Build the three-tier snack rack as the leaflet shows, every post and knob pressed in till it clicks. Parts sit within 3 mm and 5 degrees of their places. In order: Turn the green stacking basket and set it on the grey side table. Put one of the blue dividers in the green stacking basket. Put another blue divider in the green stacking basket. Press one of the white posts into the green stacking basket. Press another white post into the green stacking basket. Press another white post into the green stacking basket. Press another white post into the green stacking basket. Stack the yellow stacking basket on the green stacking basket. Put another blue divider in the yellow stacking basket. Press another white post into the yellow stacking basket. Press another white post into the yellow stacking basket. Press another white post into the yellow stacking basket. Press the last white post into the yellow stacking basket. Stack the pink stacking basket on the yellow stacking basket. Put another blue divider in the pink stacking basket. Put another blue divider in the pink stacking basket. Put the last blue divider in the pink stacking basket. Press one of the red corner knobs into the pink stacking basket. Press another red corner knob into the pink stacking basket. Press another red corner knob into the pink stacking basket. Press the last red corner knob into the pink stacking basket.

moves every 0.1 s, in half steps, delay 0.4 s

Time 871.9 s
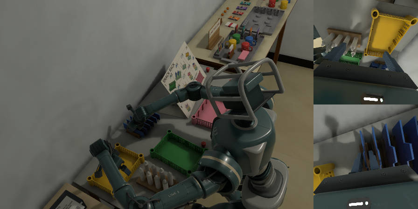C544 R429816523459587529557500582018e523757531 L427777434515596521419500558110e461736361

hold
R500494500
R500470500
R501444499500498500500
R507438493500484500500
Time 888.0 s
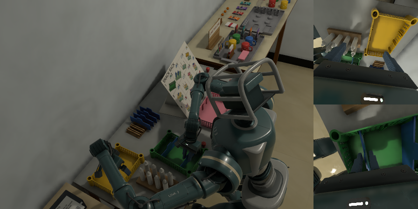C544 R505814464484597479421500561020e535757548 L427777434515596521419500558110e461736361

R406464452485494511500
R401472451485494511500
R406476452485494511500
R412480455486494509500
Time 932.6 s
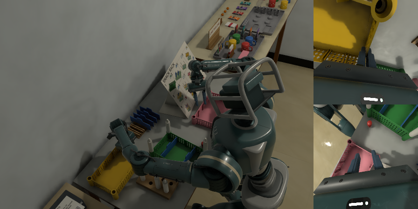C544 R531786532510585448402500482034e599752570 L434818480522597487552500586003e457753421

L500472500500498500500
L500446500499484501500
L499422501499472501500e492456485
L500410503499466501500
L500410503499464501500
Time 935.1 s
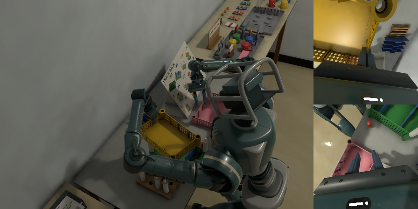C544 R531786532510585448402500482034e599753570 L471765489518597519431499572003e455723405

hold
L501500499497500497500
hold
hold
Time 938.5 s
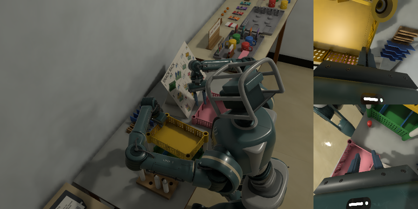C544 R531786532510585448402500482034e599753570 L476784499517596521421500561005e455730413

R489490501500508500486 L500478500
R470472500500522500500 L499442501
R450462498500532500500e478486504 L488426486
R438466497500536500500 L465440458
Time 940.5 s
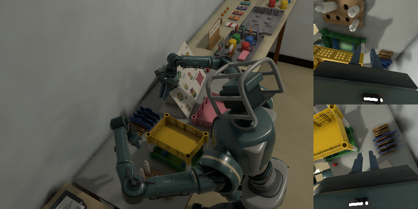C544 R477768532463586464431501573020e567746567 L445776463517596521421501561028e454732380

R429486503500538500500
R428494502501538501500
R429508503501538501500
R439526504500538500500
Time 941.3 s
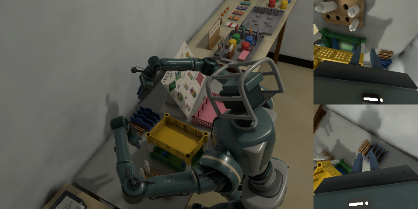C544 R445763534450586490482500598020e543738555 L445776464517596521421501561028e454732380

R500572506500538500500
R502572504500538500500
R502572504500538500500
R502572504500538500500
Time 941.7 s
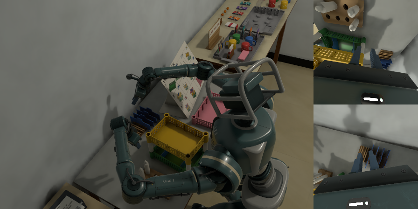C544 R438775535450587505510500599020e537741551 L445776464517596521421501561028e454732380

R503566506500536500500
R503556503501530499500e486518482
R503538503501520499500e488508486
R500516500500508500500
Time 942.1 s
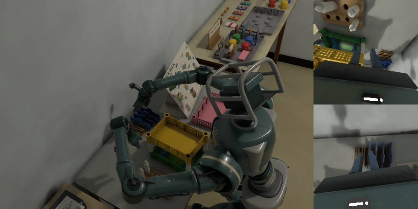C544 R438791536454587519538500593020e535747549 L445776464517596521421501561028e454732380

hold
hold
hold
hold
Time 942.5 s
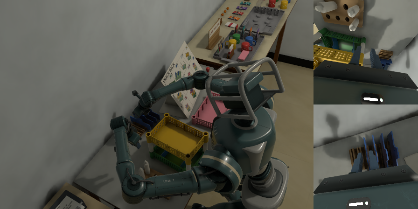C544 R439803536459587529557500582020e532752546 L445776464517596521421501561028e454732380

R500520500
R500538500
R501546499
R501544499
R499536499
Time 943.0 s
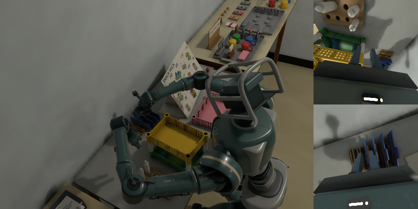C544 R438804536459587529557500582020e532752546 L445776464517596521421501561028e454732380

R500528500
R500514500
hold
hold
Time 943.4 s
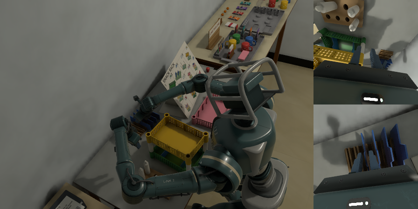C544 R439814536459587529557500582020e532756545 L445776464517596521421501561028e454732380

R500500500499500499480
hold
hold
hold
hold
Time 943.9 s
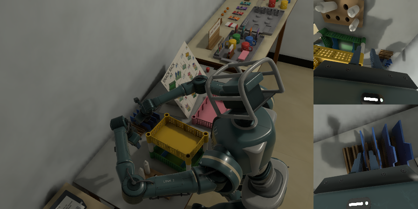C544 R439816536459587529557500582020e532758544 L445776464517596521421501561028e454732380

hold
R500494500
R500470500
R500442500501496501500
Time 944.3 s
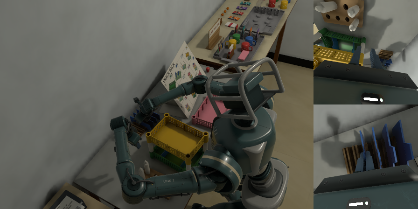C544 R439816536460587528557500582003e532758544 L445776464517596521421501561028e454732380

R500416497500482500500
R498400496500470500500
R497394497500464500500
R498396496500460500500
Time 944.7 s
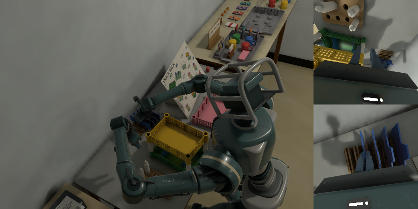C544 R439812536459587528557500582003e532757544 L445776464517596521421501561028e454732380

R500396494500460500500
R504396490500462500500
R516402477500462500500
R531414463500460500500
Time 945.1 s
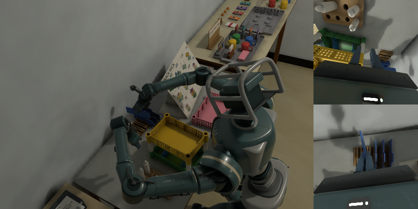C544 R438790536454587519537500593003e535748549 L445776464517596521421501561028e454732380

R550440445500460500500
R566466430500462500500
R573488423500462500500
R576502420499462499500
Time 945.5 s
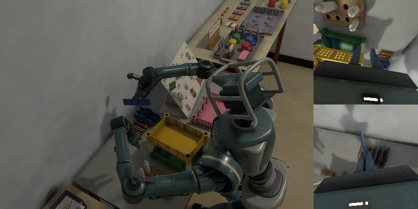C544 R440768532450587504508500600003e538738551 L445776464517596521421501561028e454732380

R576508420499462499500
R576506420500462497500
R576506420500462497500
R574508422499462499500e510506507
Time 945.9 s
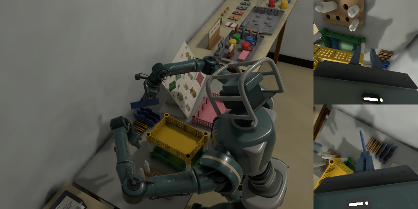C544 R455762516451586490479500598003e544736556 L445776464517596521421501561028e454732380

R576508420499460499500e510500507
R576506420500460500500e501502501
R573504426500464500500
R568504432499466499500
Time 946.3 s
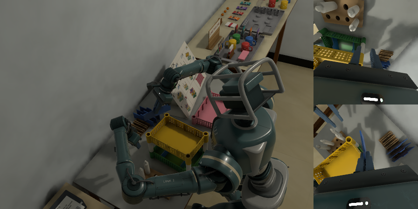C544 R471762499456587476452500588003e549738559 L445776464517596521421501561028e454732380

R554504444499472499500
R541504458500480500500
R522502479500490500500
R507500493
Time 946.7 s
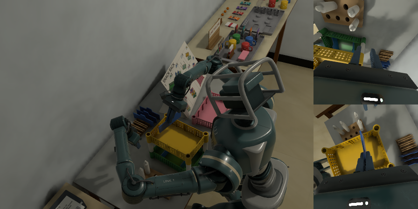C544 R487763482465587465429500571003e549739560 L445776464517596521421501561028e454732380

hold
hold
hold
R496508496
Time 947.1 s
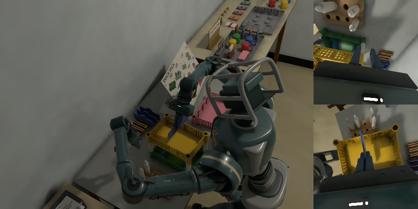C544 R494764475469586460421500561003e548739559 L445776464517596521421501561028e454732380

R490516491
R490524491
R493526493
R497528497
R500530500
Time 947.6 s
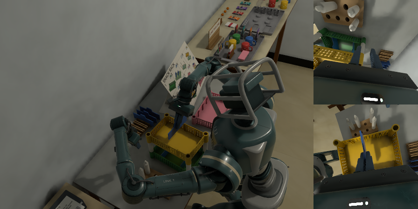C544 R494764474469587460421500561003e547740558 L445776464517596521421501561028e454732380

R500526500
R500522500
R500512500
R500504500
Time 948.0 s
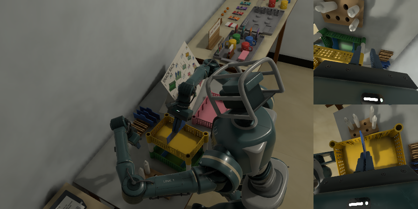C544 R492770472469587460421500561003e546743558 L445776464517596521421501561028e454732380

hold
hold
R500478500
R500462500
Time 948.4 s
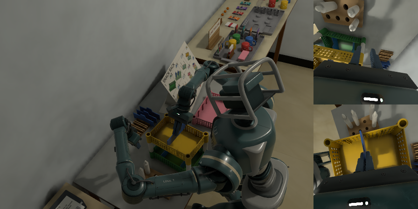C544 R493775473469587460421500561003e546745558 L445776464517596521421501561028e454732380

R500490500
R500530500
R500550500
R500550500
R500540500
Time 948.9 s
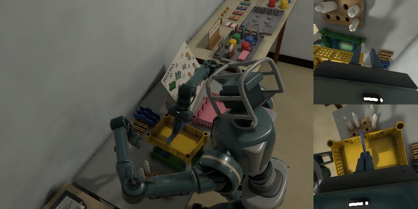C544 R493770473469587460421500561003e546743558 L445776464517596521421501561028e454732380

R501530499
R501518499
R500506500
hold
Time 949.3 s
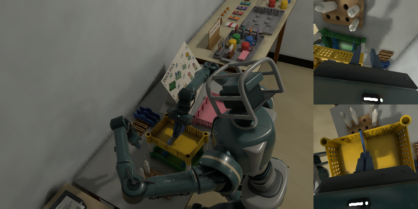C544 R492779472469587460421500561003e547748558 L445776464517596521421501561028e454732380

R500504500499500499500
hold
hold
R500504500500500500517
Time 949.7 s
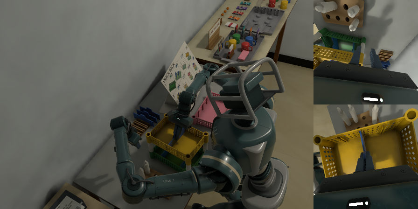C544 R493783472469587461421500561003e547750558 L445776464517596521421501561028e454732380

hold
hold
hold
R500492500
